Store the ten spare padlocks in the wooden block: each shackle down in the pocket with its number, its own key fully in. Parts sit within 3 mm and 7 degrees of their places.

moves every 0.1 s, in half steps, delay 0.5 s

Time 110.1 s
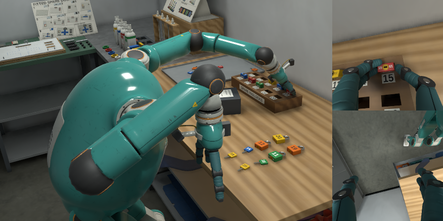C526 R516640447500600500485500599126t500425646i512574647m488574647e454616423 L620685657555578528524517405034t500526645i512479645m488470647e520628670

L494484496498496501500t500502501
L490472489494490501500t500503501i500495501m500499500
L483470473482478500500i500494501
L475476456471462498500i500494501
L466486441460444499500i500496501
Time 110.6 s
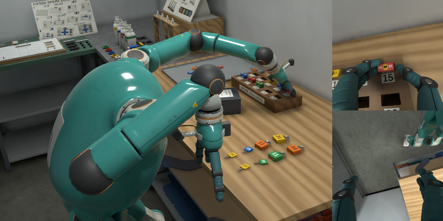C526 R516640447500600500485500599126t500425646i512574647m488574647e454616423 L619685656555579528524517405037t500528645i512477645m488470647e520628670

L459496427452432501500
L456500421450426502500
L456500421453422502500i500499500
L456500421456418505500
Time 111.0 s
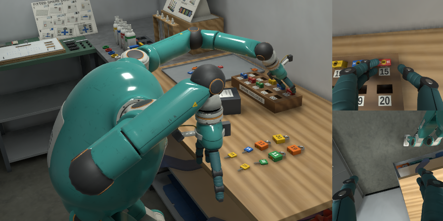C526 R516640447500600500485500599126t500425646i512574647m488574647e454616423 L616680652552581527536508407043t500531646i512473646m488470647e520626670

L456502421460416508500e520502473
L456502421462416509500
L456500421465416510500
L456502421468414513500
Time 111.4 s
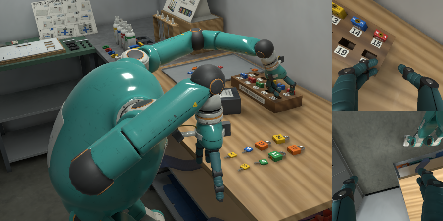C526 R516640447500600500485500599126t500425646i512574647m488574647e454616423 L607679636540589521577480440044t500531646i512470647m488470647e522626667

L456502421472412515500
L456502421476412516500
L457502423480412518500
L456500421483410519500
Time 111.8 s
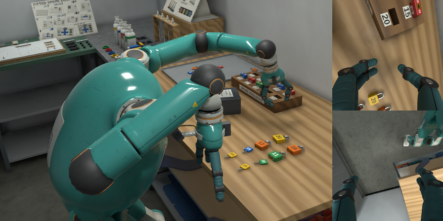C526 R516640447500600500485500599126t500425646i512574647m488574647e454616423 L597679618525596513597475504045t500531646i512470647m488470647e527627661

L454502422486410522500
L454502422491412524500e517506461
L457504423494412525500
L463512431498422523500
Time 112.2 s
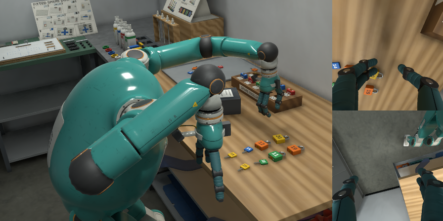C526 R516640447500600500485500599126t500425646i512574647m488574647e454616423 L586680601509600504574491567045t500531646i512470647m488470647e532630654

L469526444499436522500
L478540462501456515500
L488548479500474509500
L494540492
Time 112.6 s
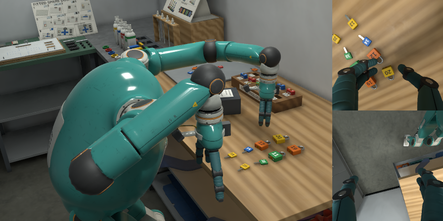C526 R516640447500600500485500599126t500425646i512574647m488574647e454616423 L576680583492600496516505599045t500531646i512470647m488470647e536633645

L497526499
hold
L501504502
hold
